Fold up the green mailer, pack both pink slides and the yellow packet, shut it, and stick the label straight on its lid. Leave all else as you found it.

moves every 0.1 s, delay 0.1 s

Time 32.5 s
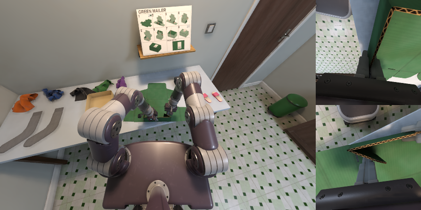C557 R517705356480597486402480502000e534585337 L496703345538593501499500600007e466587316 E500557

R489499486
R495499492
R498498498
R499493509502500501500
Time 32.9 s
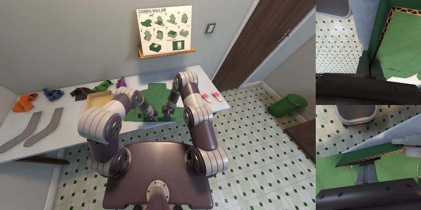C557 R513705352480597486402480502000e529583336 L496703345538593500499500600007e466587316 E500557

R499485519505500501500
R506476530508500505500
R514470537511500509523
R522471539512500512500
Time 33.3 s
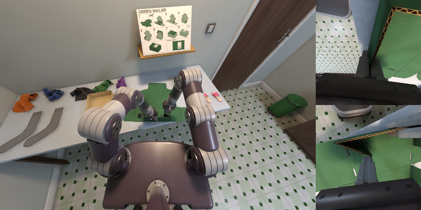C557 R515697362474597495403474500000e532579335 L497703345538593500499500600007e466587316 E500557

R528476539511500513540 L500498499
R533488536509499513528 L500489499
R537502533508499513531 L500478499
R540509532507499513500 L500465499
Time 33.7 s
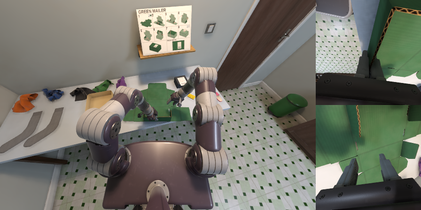C557 R527690379456589509410457494066e547577336 L496700345538593501499500600007e465586315 E500557

R537513529505499512520 L500457499
R516518518503499508500 L500461499
R493523507 L500472499
R482524503 L499485499
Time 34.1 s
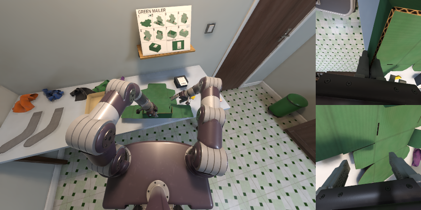C557 R538697389443581513418444489094e561594339 L496684345537593501499500600007e463572311 E500557

R481523503
R485519502
R490514501
R494507499 L500505499
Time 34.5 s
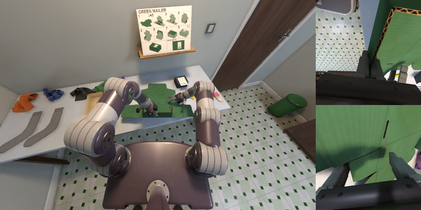C557 R532706391443581513418444489094e558603340 L496682345538593500499500600007e464569310 E500557

R497501499 L500513499
R497500500501501497500 L499522499
R495499502501501494500 L499529499
R491498503500501492500 L499531499
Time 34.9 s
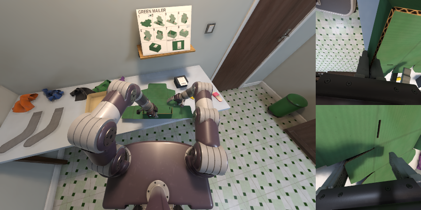C557 R530707391446583515416447490094e556604341 L496689345538593500499500600007e464574312 E500557

R488497504500502490500 L499530498
R483489502500502493500 L500524498
R479479500 L500517498
R475479497 L500508498
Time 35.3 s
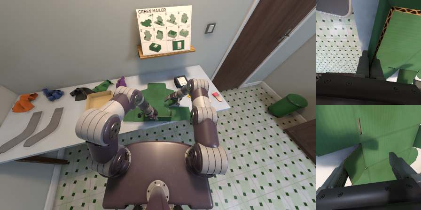C557 R524704393456588515410456492094e549599341 L496701345538593501498500600007e465585314 E500557

R471484495
R469493496
R469501498
R471510498
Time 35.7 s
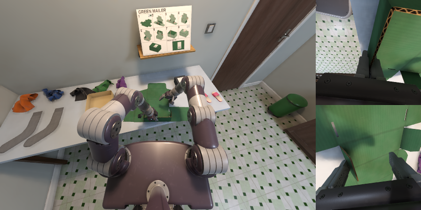C557 R512699392456589515410457492094e541593340 L496703345538593501498500600007e465588315 E500557

R475517498
R483518498
R491514499500500500500
R500505501500500497500
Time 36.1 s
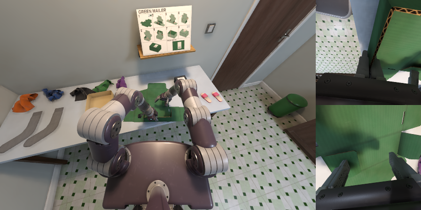C557 R503706392456589515410457492094e534599340 L496703345538593501498500600007e465587315 E500557

R509497504499501494492
R517493508498502491500
R523491510498502487479
R525492512498502485500
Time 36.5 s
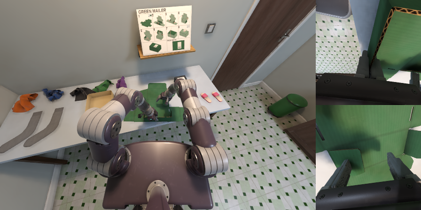C557 R508705394467593513406467494072e533599340 L496703345538593501499500600007e465587315 E500557

R526495513498502485482
R527497514499502485500
R526497515499502485472
R522497512499502487500
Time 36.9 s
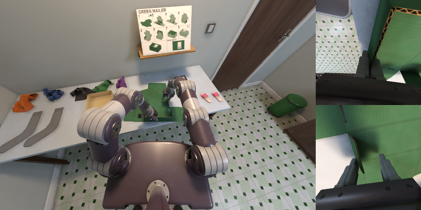C557 R519704400488599511401488497036e533601341 L496703345538593501499500600007e465587315 E500557

R516498507500501490500
R509498503500501494500
hold
hold
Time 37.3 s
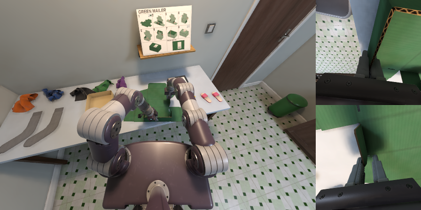C557 R525703404500599510400500499022e533606341 L496703345538593501499500600007e465587315 E500557

hold
hold
hold
R500498497
hold
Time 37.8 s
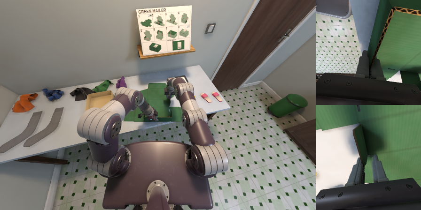C557 R525703403500599510400500499022e532606341 L496703345538593501499500600007e465587315 E500557

hold
hold
R501498499
R502498499500499500497
hold
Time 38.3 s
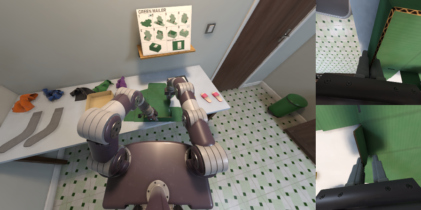C557 R525703403500599510400500499022e533605341 L496703345538593501499500600007e465587315 E500557

R501498498501500500497
hold
R500499499500500500497
hold
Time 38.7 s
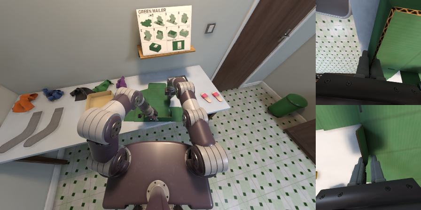C557 R525702403500599511400500498013e533604341 L496703345538593501499500600007e465587315 E500557

R500499499500500500497
hold
R500499499500500500497
hold
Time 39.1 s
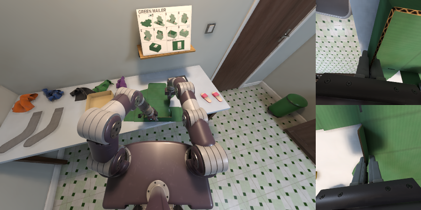C557 R525702403500599511400500498004e533604341 L496703345538593501499500600007e465587315 E500557

R500499498500500500497
hold
hold
hold
R499498497
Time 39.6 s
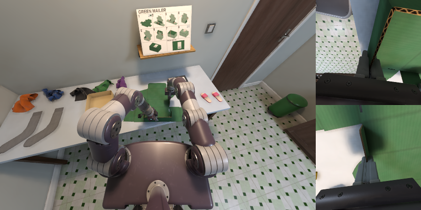C557 R525703403500599510400500499002e533604341 L496703345538593500499500600007e465587315 E500557

R500492489500500500506
R500486480
R500484473
R500486470497499501506 L500499501
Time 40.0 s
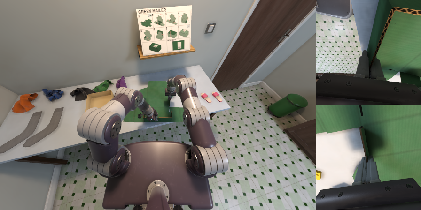C557 R525699398500599513400500500003e532596340 L496703344538593500499501600007e465587315 E500557

R500490469
R500493469
R499498467496499500500
R500502467495498500500
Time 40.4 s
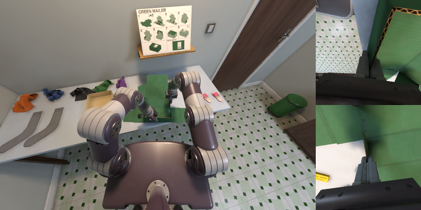C557 R526695388500599513400500500003e532584337 L496703344538593499499501600007e465587315 E500557

R500507466493498500500
R500511466491499500500
R500514468491499500500
R500515470493499500500
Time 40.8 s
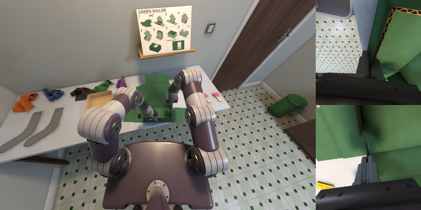C557 R526696376500600506400500500003e532579336 L496703344538593499499501600007e465588316 E500557

R500515475495499500500
R500513482
R500510489
hold
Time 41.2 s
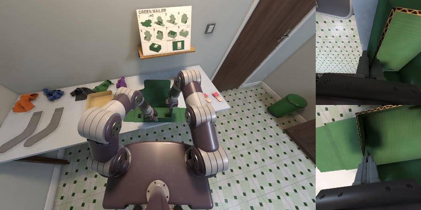C557 R526700368500600503400500500003e531580336 L496703345538593500499501600007e465588317 E500557

hold
R500504498498499500500
hold
R500503498499499500490 L501499500501500500533
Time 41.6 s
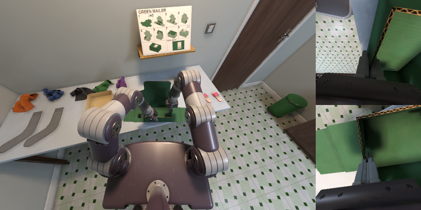C557 R526701367499600501400500499003e531580336 L496703345538593500499500600007e465588316 E500557

R500504498 L500498501
Re500504501 L499496499500500501500e501494503
R500505499 L496487498499500502500
L493478497499500503500
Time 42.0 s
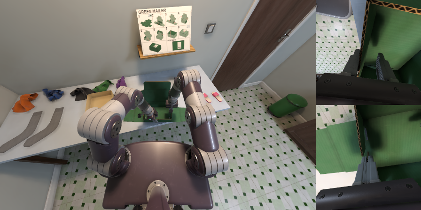C557 R526701367499600502400499499002e531580336 L496701345537593500499500600040e465587316 E500557

R500506499 L488467498498500506500
R500507499 L482460500497500509506
L471471512497500512500
R500508499 L461487524498501515520
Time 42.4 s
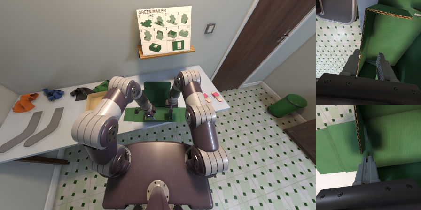C557 R526701368500600502400500499002e531581337 L489687346527596498499502600046e465573316 E500557

L456496531498501517500
L457500532499500517515
L470508522499500513500
L484514512500500508503
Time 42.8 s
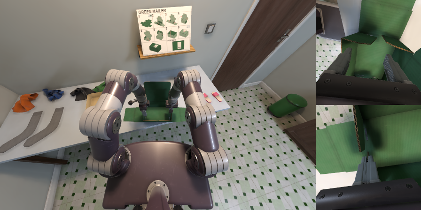C557 R526701367500600503400500499002e531580336 L472686358505600496499504600077e462570323 E500557

L493513507500500504500
L498509506
L500508507499500500500
L501509509498500500500
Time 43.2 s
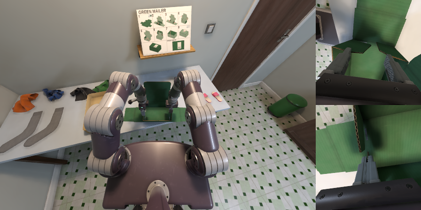C557 R526701368499600503400500499002e531581336 L469691361500600495499505600080e462576327 E500557

L501510507500500500500
L500511505502500500500
L500512504
L500512504502501500500
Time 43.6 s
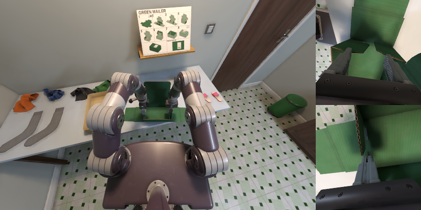C557 R525701369499600502400499499002e531581338 L469691364500600494499506600077e462578330 E500557

hold
L500513504501500499500
hold
hold
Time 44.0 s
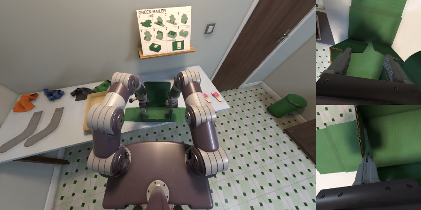C557 R525701368499600503400500499002e531581337 L469691365499600496499504600077e462578329 E500557

R500506500497500500524
R500503500
R501495500498500501500
R502481502501500504500
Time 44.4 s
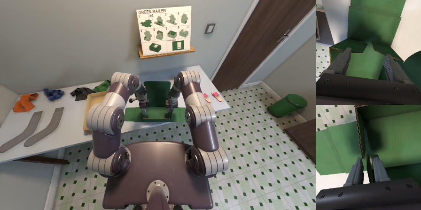C557 R526701368500600501400500499026e531581337 L469691365499600497499503600078e462578329 E500557

R511471500503500508500
R522470497503500512494
R533479494504500514500
R540491491504499514489
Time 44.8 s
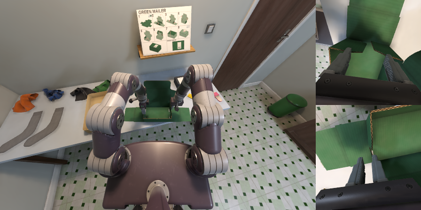C557 R532690367485599506401486499020e539571334 L469691365499600498499502600078e462578328 E500557

R543498489504498514500
R543502488504498514491
R542508487504498512500
R540514485503498509500
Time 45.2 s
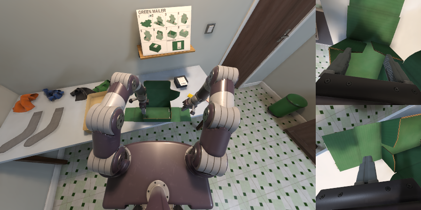C557 R549689362467594511406467496000e561571329 L469691365499600498499502600078e462577328 E500557

R539517484503499508500
R538518483503499507500
R538518483503499507500
R536520484502498507500
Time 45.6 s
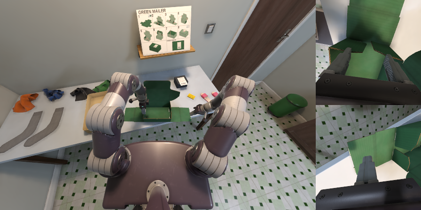C557 R569696353453587516412453491000e581580325 L469691365499600498498502600078e462577328 E500557

R527529487502498507500
R515536491501499506500
R504534496500500504500
R497526499500500501500
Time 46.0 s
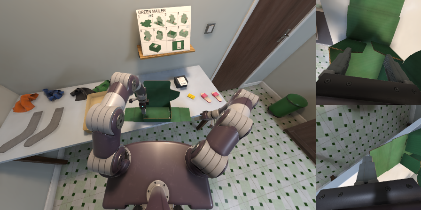C557 R579708348444581517417445488000e595596320 L469691365499600498498502600078e461577328 E500557

R496514501
hold
R499500501500500500500
L499512496497501499500
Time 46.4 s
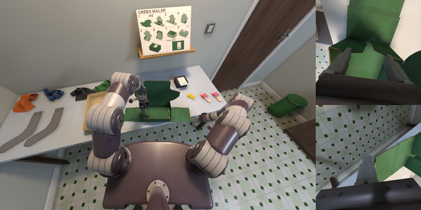C557 R578715348442580517418444488000e595603321 L469691365499600498498502600078e461577328 E500557

hold
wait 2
R498500501
R498500503
hold
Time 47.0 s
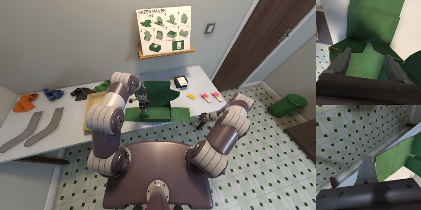C557 R578715348442580517418443488000e595604321 L469691365499600498498502600078e461577328 E500557

hold
R496505501
R492510503
R489515504
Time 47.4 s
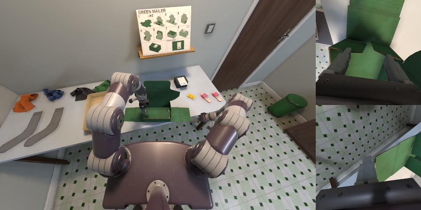C557 R577716349442580517418443488000e595604321 L469691365499600498498502600078e461577328 E500557

R487518505
R488517504
R491511503
R493498502
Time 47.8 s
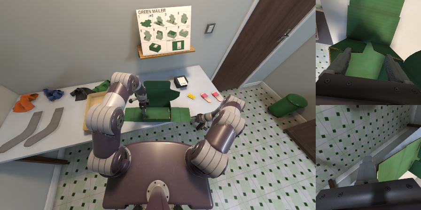C557 R572724350442580517419443488000e592611323 L469691365499600498498502600078e461577328 E500557

R494484501
R492472500
R490465500
R487462500
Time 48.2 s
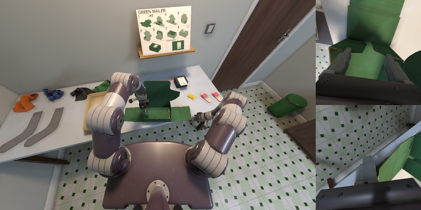C557 R569715350443580517418444488000e590605324 L469691365499600498499502600078e461578328 E500557

R484462500
R481464502
R478466504
R476468507
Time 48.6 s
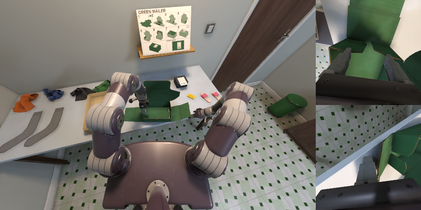C557 R563699351443580517418444488000e585588324 L469691365499600498499502600078e461578328 E500557

R474470510
R471474513
R470477516
R468480518
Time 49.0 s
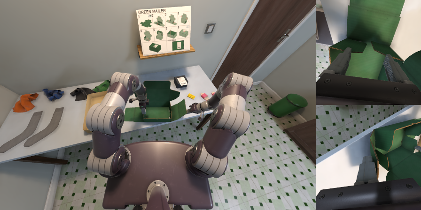C557 R551687355443580517418444488000e576576325 L469691365499600498499502600078e462578328 E500557

R467484517
R465487516
R463490515499500500500
R462495512498500500500
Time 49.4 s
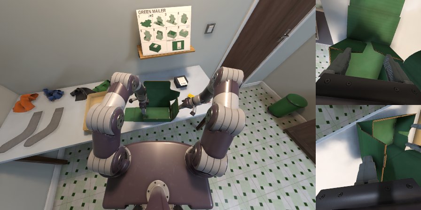C557 R537680362443580517418444488000e564570326 L469691365499600498499502600078e462578328 E500557

R464503509497500500500
R475518506494501496500
R488532504491501492540
R494533502491501488540
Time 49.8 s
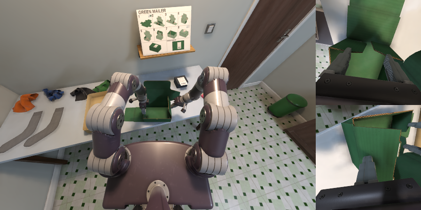C557 R525682365445583512416446492000e553572330 L469691365499600498499502600078e462577328 E500557

R495529500492501485540
R494522499494501483540
R495518500496501482540
R498518500498501482519
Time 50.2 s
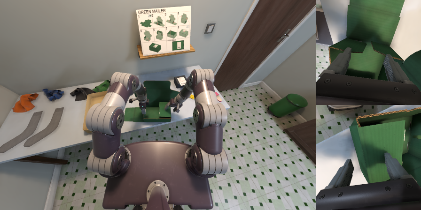C557 R523696365466594501406466499086e544578335 L469691365499600498499502600078e462577328 E500557

R500520500500501482500
R502525500500500481500
R504531501500500482500
R505529502501500488500
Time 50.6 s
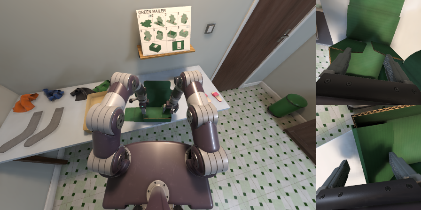C557 R523704365491600499400491500094e533582337 L469691365499600498499502600078e462578328 E500557

R506520501501500494500
R505511499
R502504500
hold
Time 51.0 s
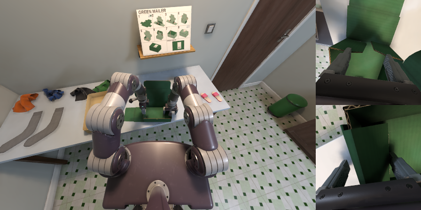C557 R525712365499600500400499500094e530590339 L469691365499600498499502600078e462577328 E500557

R500500501500500499460
R500500501500500499460
R500500500500500500460
R501500500500500500460
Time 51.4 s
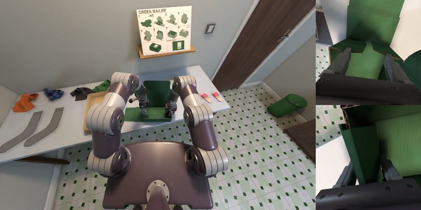C557 R525712365500600500400500500054e530590339 L469691365499600498499502600078e462577328 E500557

R501500500500500500460
hold
hold
hold
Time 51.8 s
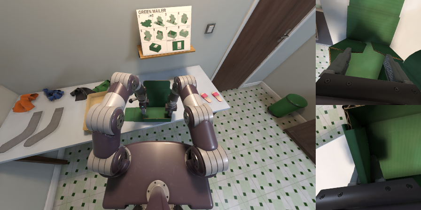C557 R525712365500600500400500500014e530590339 L469691365499600498499502600078e462577328 E500557

hold
hold
R499501501 L500510496
R499502501 L500508496
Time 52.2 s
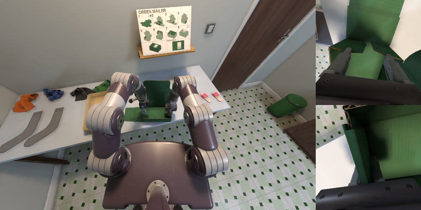C557 R525712365500600500400500500013e530590339 L469691365499600499499501600078e462577328 E500557

R499504500 L500506496
R499506500 L499505497
R499508500 L499505497
R499511500
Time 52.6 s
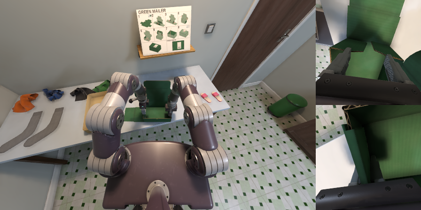C557 R525713365500600500400500500013e530591339 L469691365500600498499502600080e462577328 E500557

R499513500
R499514500
hold
hold
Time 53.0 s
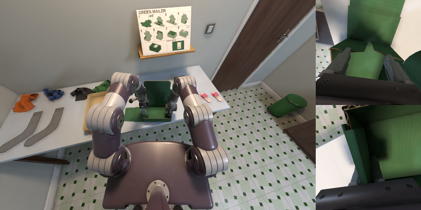C557 R525713366500600500400500500013e530591340 L469692365500600498499502600080e462578329 E500557

R499515500
hold
R499516500
hold
